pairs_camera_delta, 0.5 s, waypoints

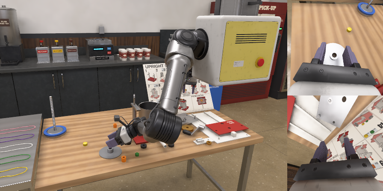R 296 -29 1451, -1 94 33, -95 -11 28, 48. L -162 223 1074, -89 44 15, 1 -32 95, 50. Base. Camera 631, 1 -95 -33

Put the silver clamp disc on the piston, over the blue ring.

R: position x=+0 y=+0 z=+0 | L: position x=+14 y=+5 z=+4 rotation rx=+0.1 ry=+0.0 rz=+0.0 | base forward=+0 left=+0 turn_left=+0.0
